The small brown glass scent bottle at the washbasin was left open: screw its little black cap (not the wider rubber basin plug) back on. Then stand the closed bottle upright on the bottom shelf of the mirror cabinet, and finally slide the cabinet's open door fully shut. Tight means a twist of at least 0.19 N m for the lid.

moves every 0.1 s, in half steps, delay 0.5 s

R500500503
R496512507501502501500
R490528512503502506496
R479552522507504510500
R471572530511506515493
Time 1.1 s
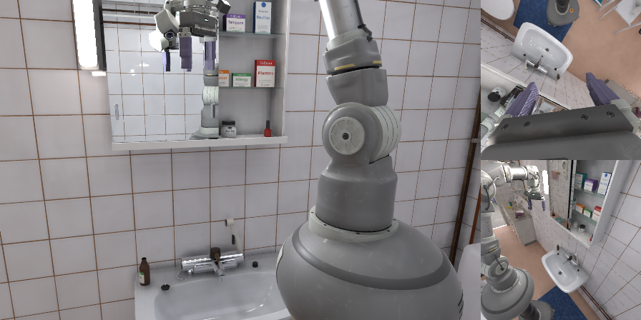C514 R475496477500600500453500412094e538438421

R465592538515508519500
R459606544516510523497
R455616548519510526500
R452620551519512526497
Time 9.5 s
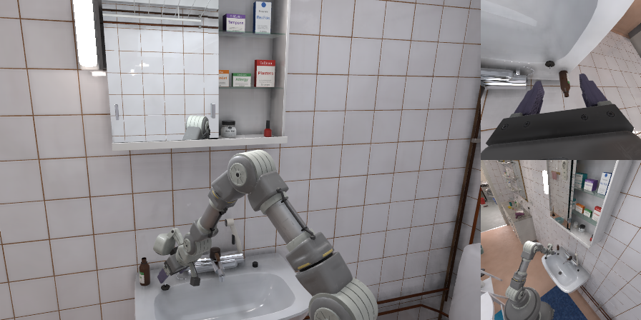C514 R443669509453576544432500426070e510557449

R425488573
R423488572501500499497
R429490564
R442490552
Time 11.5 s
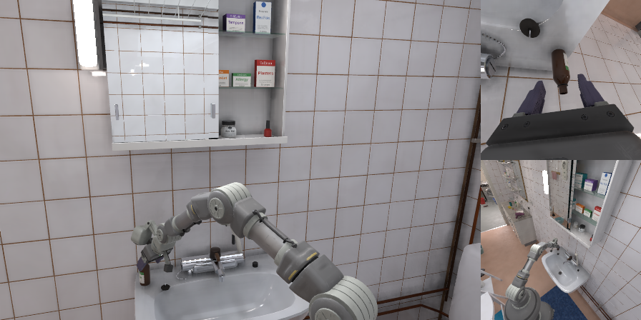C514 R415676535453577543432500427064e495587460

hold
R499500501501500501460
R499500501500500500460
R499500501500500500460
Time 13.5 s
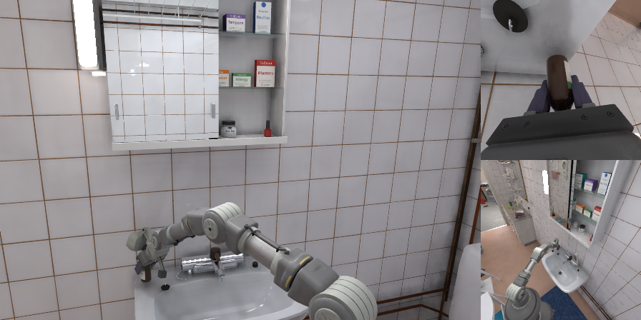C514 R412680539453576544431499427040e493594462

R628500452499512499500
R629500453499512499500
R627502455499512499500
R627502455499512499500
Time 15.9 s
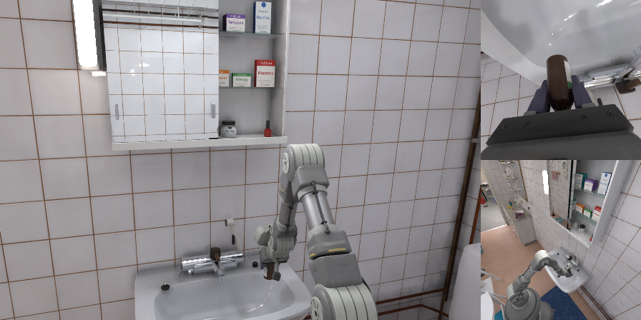C514 R536677542489577563401499485040e547556468

R532546511
R514532503
hold
hold
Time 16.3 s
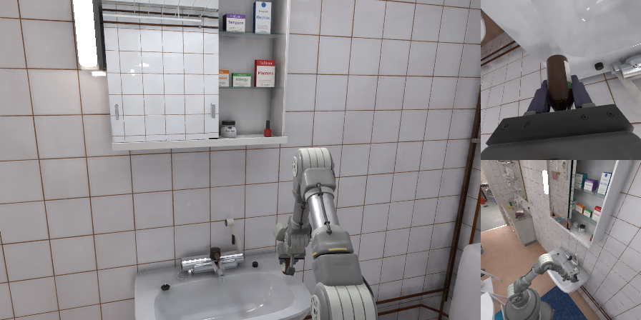C514 R554680551499577564400499499040e554561473

hold
R500500500
hold
R500502500
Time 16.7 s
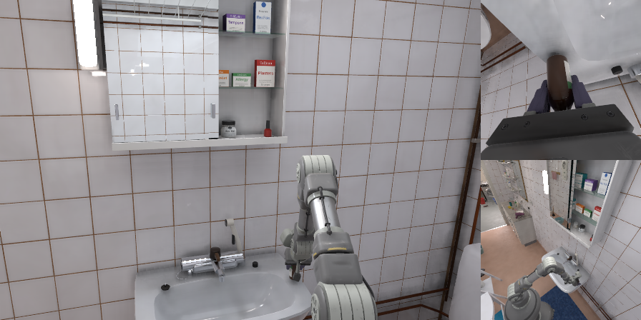C514 R559686552500576565400499501040e556565476

R500504500
R500506500
R500508500
R500508500
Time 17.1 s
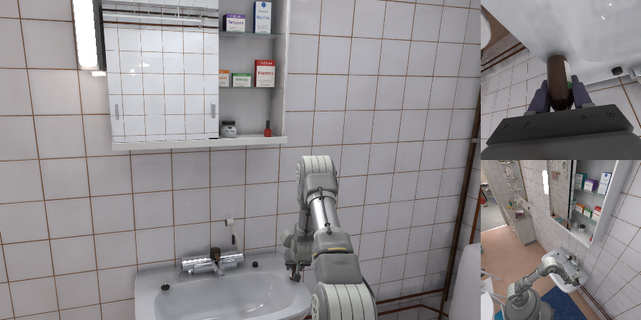C514 R559686552500576565400499501040e556566476

R500508500
R499510501
R500500500
hold
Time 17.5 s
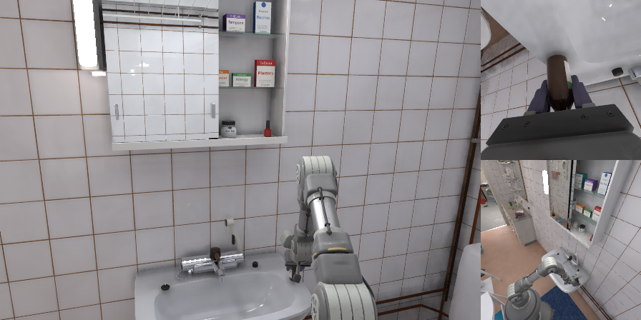C514 R559687552500576564400499501040e556566477

hold
hold
hold
hold
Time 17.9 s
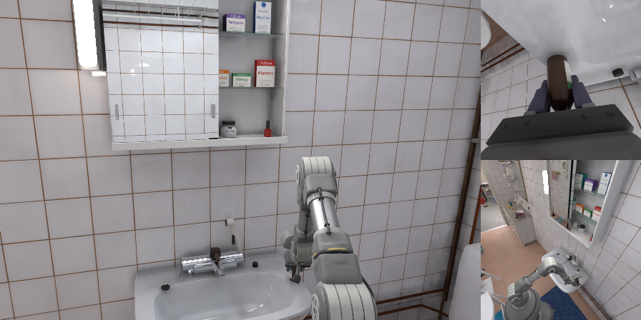C514 R559687552500576565400500501040e555567477

R500500503500500500519
hold
hold
hold
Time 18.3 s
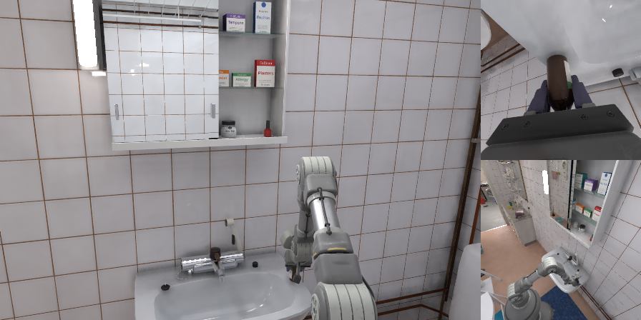C514 R559687552500576565400499501040e556567477

hold
hold
R499492493
R499478482
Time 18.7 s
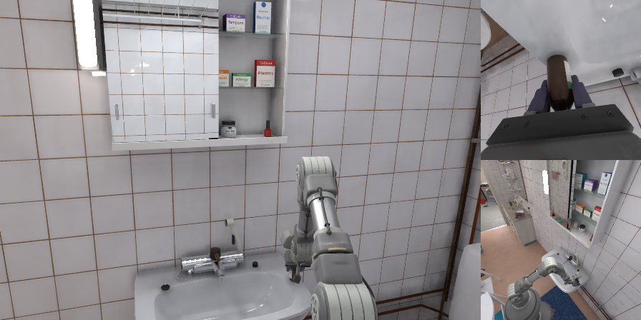C514 R559687552500576565400500501053e556567477

R500458465
R500442450
R491428440500498500500
R475418436499494499500
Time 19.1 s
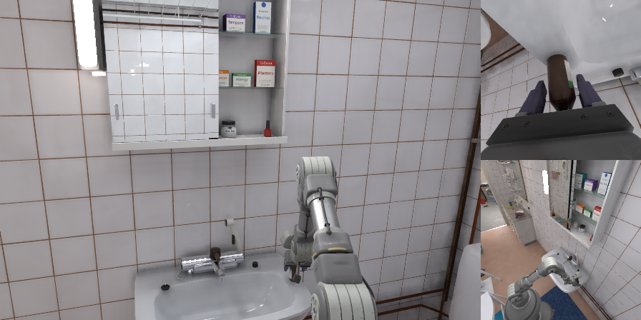C514 R559687552500576565400499501059e556566477

R445422447499488499500
R412438470499480499500
R389472505497470500494
R388506542497462500500
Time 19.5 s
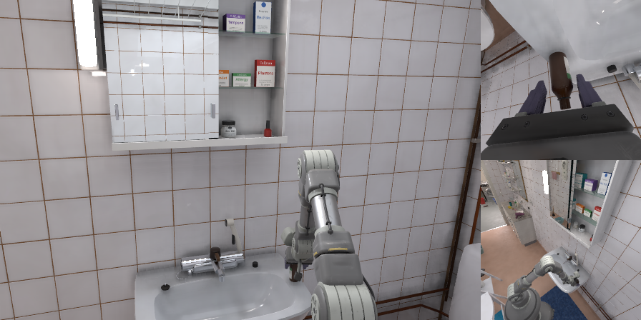C514 R559678545500576565400499501059e556558470

R401536570497458500487
R418554588500456500500
R432560591501460501484
R446558583501470501500
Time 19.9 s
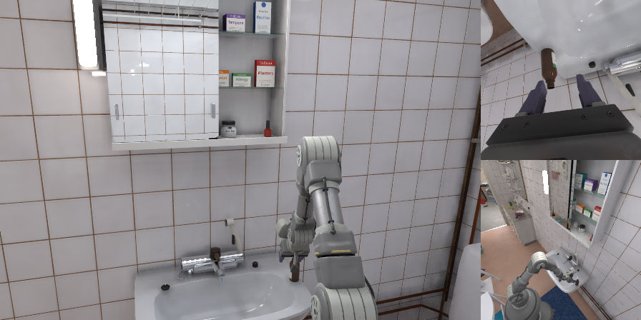C514 R546667538494576564400500490059e551549460

R459548571500480503500
R468540557
R482526542501496501500
R491516525
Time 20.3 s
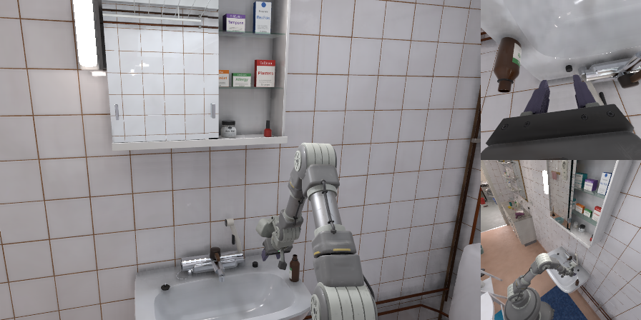C514 R531674551480577560406501467043e555559471

hold
hold
hold
hold
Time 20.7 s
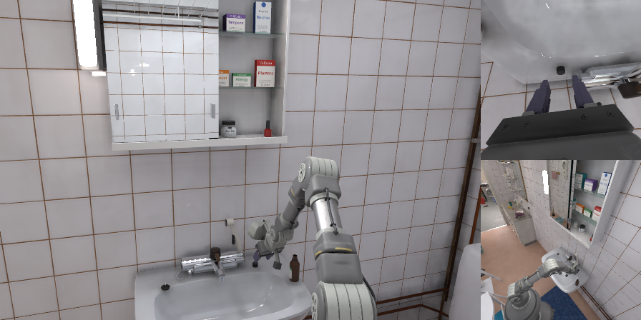C514 R525682561474577558409500459043e558570479

R495514513
R489530527500500500496
R483548540
R482556545501500501494
